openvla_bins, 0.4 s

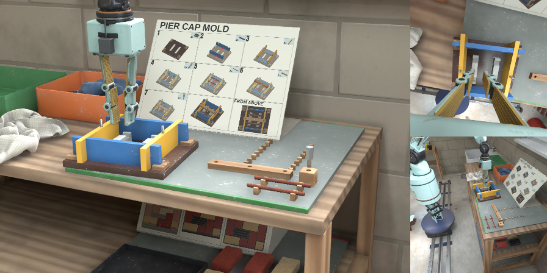R -211 -56 1621, 2 94 34, 93 10 -35, 28. Base. Camera 603, -2 -94 -33

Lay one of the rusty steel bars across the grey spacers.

178 120 94 128 178 145 41 128 128 128
